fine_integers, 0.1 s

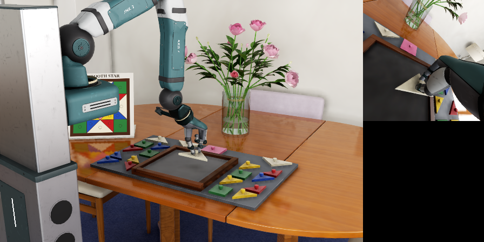R 486 -69 791, 1 0 -100, 98 -19 1, 3, tips 15 34 124, 16 59 125, 7 45 65. Base. Camera -628 -1034 1338, 70 65 -29, 68 -73 -1
48635,-6866,79099,24224,19916,71,312,1512,3388,12395,1568,5900,12538,668,4500,6476,0,0,0

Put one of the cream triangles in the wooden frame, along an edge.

42480,-5452,78213,24270,19968,39,0,1543,3914,12264,1631,5333,12377,665,4496,6458,26,0,4
